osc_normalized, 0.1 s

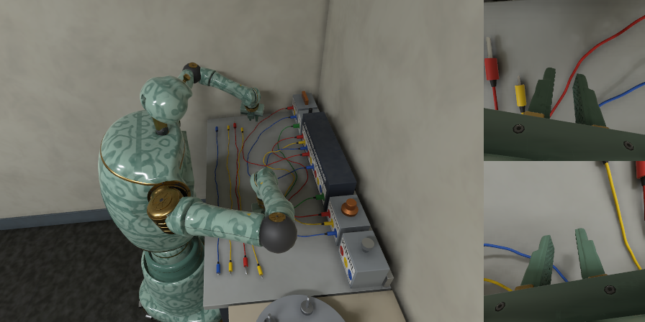R 398 -224 58, 2 -34 -94, -99 11 -7, 27. L 510 458 61, 14 42 -90, 90 -43 -7, 23. Base. Camera 216 -813 989, 12 72 -68, 97 -23 -7

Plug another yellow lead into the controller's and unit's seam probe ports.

[-0.106, -0.142, -0.012, -0.024, 0.033, -0.136, 0.52, -0.093, -0.018, -0.017, -0.033, -0.019, 0.123, 0.59, 0.000, 0.000, 0.000]
